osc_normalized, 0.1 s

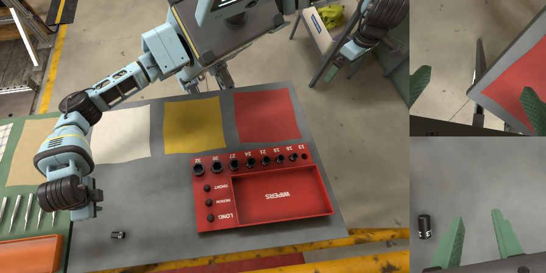R 377 -691 107, -10 -11 -99, -94 34 6, 34. L 477 223 202, 0 0 -100, 0 -100 0, 110. Base. Camera 655 -416 775, -37 18 -91, 55 84 -6

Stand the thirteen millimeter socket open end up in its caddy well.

[0.022, 0.007, -0.001, -0.010, 0.001, 0.009, 0.38, 0.000, 0.000, 0.000, 0.000, 0.000, 0.000, -1.00, 0.000, 0.000, 0.000]
